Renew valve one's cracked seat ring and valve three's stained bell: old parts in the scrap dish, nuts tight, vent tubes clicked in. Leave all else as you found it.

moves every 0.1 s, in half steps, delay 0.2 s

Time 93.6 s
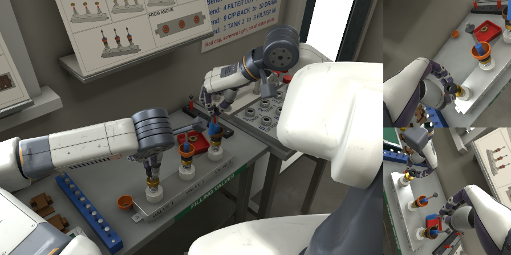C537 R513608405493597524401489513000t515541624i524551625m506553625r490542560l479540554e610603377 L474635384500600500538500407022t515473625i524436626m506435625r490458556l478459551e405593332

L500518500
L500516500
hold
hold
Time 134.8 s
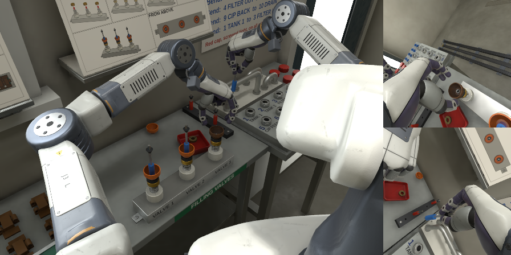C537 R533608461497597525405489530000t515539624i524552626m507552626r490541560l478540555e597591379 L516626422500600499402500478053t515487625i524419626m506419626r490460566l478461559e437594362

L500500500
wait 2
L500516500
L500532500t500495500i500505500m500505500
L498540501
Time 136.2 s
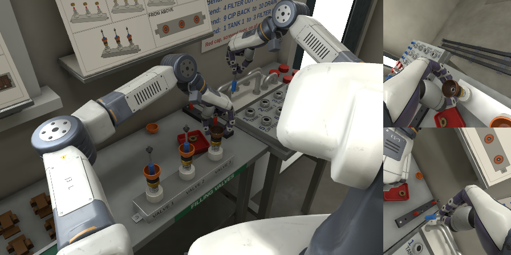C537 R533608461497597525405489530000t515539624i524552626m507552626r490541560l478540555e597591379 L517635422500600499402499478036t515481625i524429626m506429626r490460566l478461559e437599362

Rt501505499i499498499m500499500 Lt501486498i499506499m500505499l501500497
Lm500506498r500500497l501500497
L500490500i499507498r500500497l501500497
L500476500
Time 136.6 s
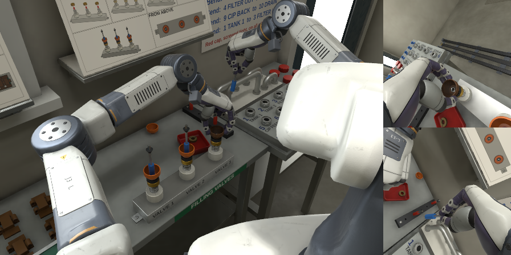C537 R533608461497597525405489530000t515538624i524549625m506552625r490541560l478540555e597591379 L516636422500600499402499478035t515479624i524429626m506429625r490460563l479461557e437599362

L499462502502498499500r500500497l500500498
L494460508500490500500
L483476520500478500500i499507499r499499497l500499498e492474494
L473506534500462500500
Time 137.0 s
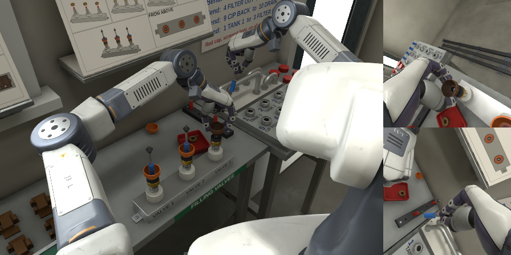C537 R533608461497597525405489530000t515538625i523547625m506552626r490541560l478540555e597591379 L516630423500600500403500477034t515479625i524430625m506429625r491460560l479461554e437596362

L463536543500448500500
L457556551500436500500r500499498l500499499
L454566554500428500500
L456572553502422499500
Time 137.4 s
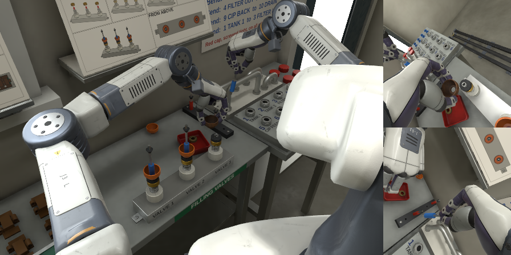C537 R533608461497597525405489530000t515538625i523547624m506552626r490541560l478540555e597591379 L511631429500600499411499454034t515479625i524430625m506429625r490459558l479460552e435594361

L464568547502428499500r500498499l500499499
L472562538502438499500e508504506
L479548527500454500500e510498505
L486532517501468502500e510498505
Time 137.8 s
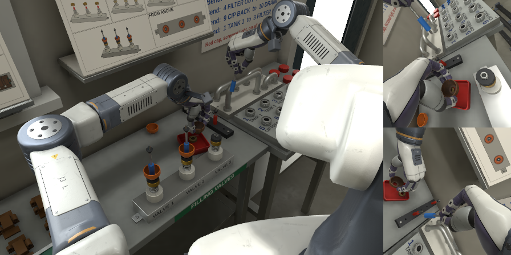C537 R533608461497597525405489530000t515538625i523547624m506552626r490541560l478540555e597591379 L502647440501600499450500413034t515479625i524430626m506429625r490458556l478458551e433597360

L492518509501480502500e508506506
L497506503e502500501
hold
hold
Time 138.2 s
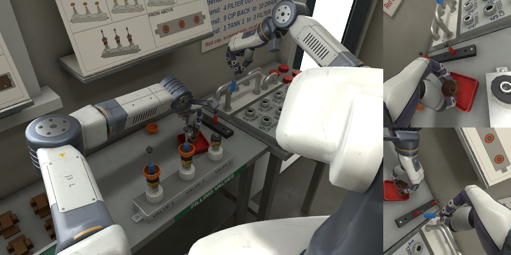C537 R533608461497597525405489530000t515538625i523547624m506552626r490541560l478540555e597591379 L499653444500600499469500405034t515479625i524430626m506429625r490457556l478458551e434597361

hold
L500512500
L501526502
L500540500
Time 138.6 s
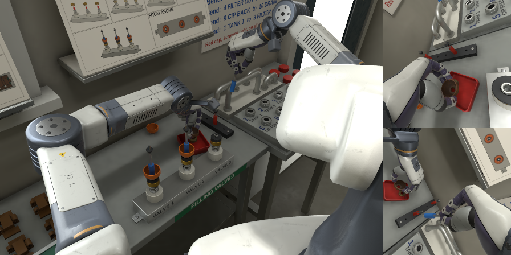C537 R533608461497597525405489530000t515538625i523547624m506552626r490541560l478540555e597591379 L499653444500600500469500405034t515479625i524430626m506429625r490457556l478458551e434597361

L500544500
L500538500
L500526500t501491498i500505499m500504499
L500512500t500497500i500502500m500501500
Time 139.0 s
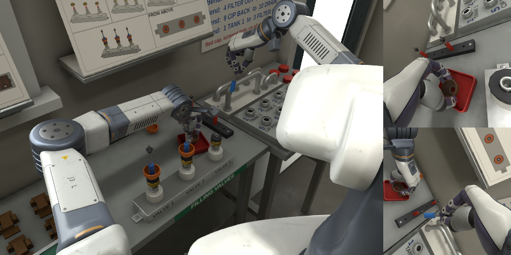C537 R533608461497597525405489530000t515538625i523547624m506552626r490541560l478540555e597591379 L499661444500600499469499405034t515479625i524430626m506429625r490457556l478458551e435601361

Lt500501500i500499500m500499500
Lt500503500i500497500m500497500
Lt500505500i500495500m500495500
Li500494500m500495500r500502504l500502504
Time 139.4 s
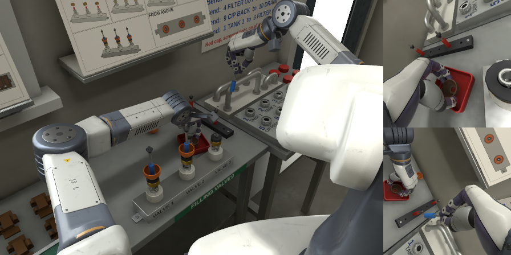C537 R533608461497597525405489530000t515538625i523547624m506552626r490541560l478540555e597591379 L499663444500600500469500405036t515481625i524429626m506429625r490457556l478458551e435602361

Lt500501500i499496500m500497500l500501503
Lr500502507l501502505
Lr500500504
Lr500500502l500500502
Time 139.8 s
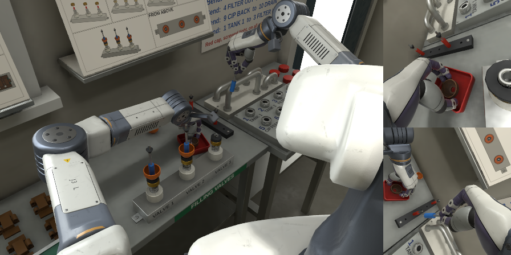C537 R533608461497597525405489530000t515538625i523547624m506552626r490541560l478540555e597591379 L499664444500600500469500405046t515485625i524423626m506423625r490459559l478460553e435602361

Lr500500502l500500502
hold
Lr500500502l500500502
Lr500500502l500500502
L500492500
L500476500
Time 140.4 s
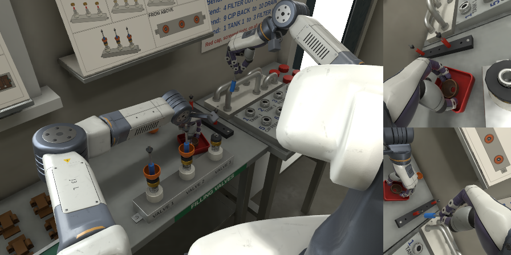C537 R533608461497597525405489530000t515538625i523547624m506552626r490541560l478540555e597591379 L499663444500600500469500405045t515484625i523423626m506423625r490459564l478461558e435602361

L490464507501504502500t500504500i500496500m500496500
L472464517503512503500
L449474530504522507500t500503500
L427486541507532510500
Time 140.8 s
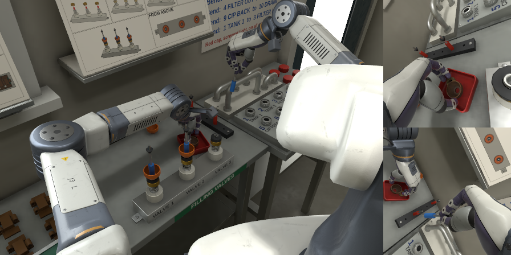C537 R533608461497597525405489530000t515538625i523547624m506552626r490541560l478540555e597591379 L498658445499600500467500406049t515485625i523421626m506421625r490459566l478461559e435600361

L413494550508538512500
L408496554509540514500
L415496549509540514500
L424496544508536512500
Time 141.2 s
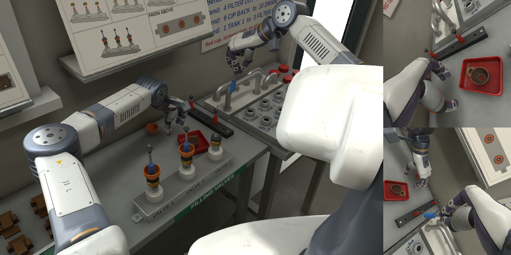C537 R533608461497597525405489530000t515538625i523547624m506552626r490541560l478540555e597591379 L482655454493600506447501415053t515487625i523419626m506419625r490459566l478461559e433601359

L436498536507530510500
L456498526507522508500
L475500514504512505500
hold
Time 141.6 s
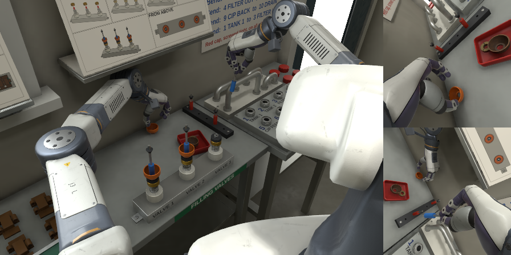C537 R533608461497597525405489530000t515538625i523547624m506552626r490541560l478540555e597591379 L467655463487598513428500430053t515487625i523419626m506419625r490459566l478461559e437605362

L498500501
L500500500
hold
L500502500
L498510501
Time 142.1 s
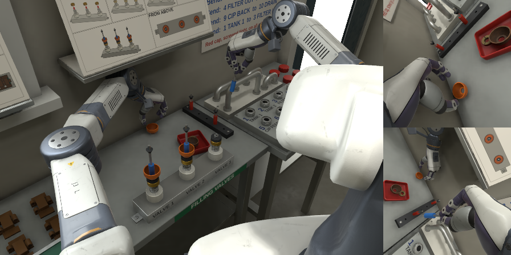C537 R533608461497597525405489530000t515538625i523547624m506552626r490541560l478540555e597591379 L465655464486598515426500433053t515487625i523419626m506419625r490459566l478461559e439605363

L497522503e504504499
L497534503
L497540503t500494500i500505500m500505500
L500538500
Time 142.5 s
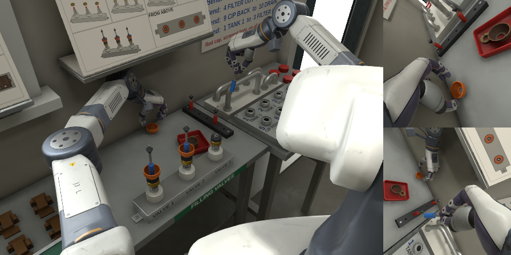C537 R533608461497597525405489530000t515538625i523547624m506552626r490541560l478540555e597591379 L464658464486598515426500433053t515487625i523419626m506419625r490459566l478461559e439606363

L500528500i500505500m500505500
L500514500t500495500i500506500m500505500
Lt500496500i500506500m500505500
Lt500496500i500506500m500505500
